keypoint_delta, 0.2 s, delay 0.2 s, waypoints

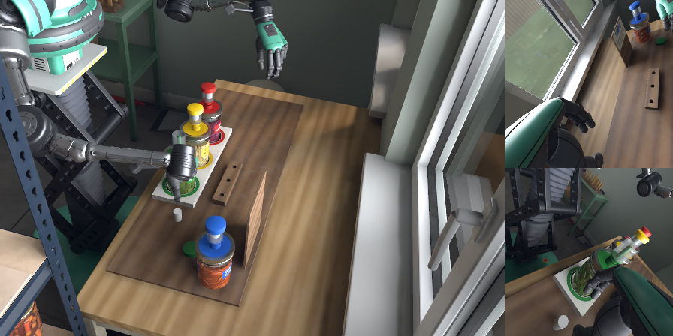R -138 844 877, -1 100 6, -15 -6 99, 48, tips 15 15 124, 24 78 126, 6 78 125, -10 40 66, -21 39 59. L 89 695 1256, 0 100 0, -50 0 86, 38, tips 15 -20 124, 24 -73 125, 6 -73 125, -10 -40 66, -21 -39 60. Base. Camera 963, 5 65 75, 100 -7 0

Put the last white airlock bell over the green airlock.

R500548498509499493491501499t500500500i500501500m500500500r500500500l501500500 L500500499498500505502500497t500500500i500500500m500501500r500500499l500500500 B500500500
